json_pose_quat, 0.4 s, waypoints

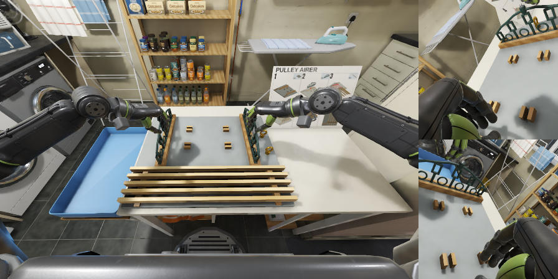R 481 -171 165, 8 24 -97, 57 79 24, 18, tips 15 30 124, 21 63 125, 4 63 125, -12 64 121, -28 66 110. L 471 181 163, 8 -14 -99, -70 70 -15, 10, tips 16 -36 123, 21 -61 125, 4 -62 124, -13 -64 122, -27 -66 109. Base. Head 0 50. Camera 99 0 545, 64 0 -77, 0 -100 0
{"right": {"position": [0.481, -0.171, 0.165], "rotation": [0.002, 0.301, 0.945, 0.128], "gripper": 0.018, "thumb": [0.015, 0.030, 0.124], "index": [0.021, 0.063, 0.125], "middle": [0.004, 0.063, 0.125], "ring": [-0.012, 0.064, 0.121], "little": [-0.028, 0.066, 0.110]}, "left": {"position": [0.471, 0.181, 0.163], "rotation": [0.011, -0.378, 0.922, -0.079], "gripper": 0.010, "thumb": [0.016, -0.036, 0.123], "index": [0.021, -0.061, 0.125], "middle": [0.004, -0.062, 0.124], "ring": [-0.013, -0.064, 0.122], "little": [-0.027, -0.066, 0.109]}, "base": [0.000, 0.000, 0.000], "head": [-0.001, 0.870]}

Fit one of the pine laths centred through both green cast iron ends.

{"right": {"position": [0.447, -0.158, 0.155], "rotation": [-0.005, 0.488, 0.870, 0.070], "thumb": [0.015, 0.030, 0.125], "index": [0.021, 0.062, 0.125], "little": [-0.028, 0.067, 0.110]}, "left": {"position": [0.435, 0.166, 0.151], "rotation": [-0.002, -0.567, 0.823, -0.032], "gripper": 0.018, "thumb": [0.015, -0.030, 0.124], "index": [0.021, -0.063, 0.126], "middle": [0.004, -0.063, 0.124], "little": [-0.027, -0.067, 0.109]}, "base": [0.000, 0.001, 0.000]}
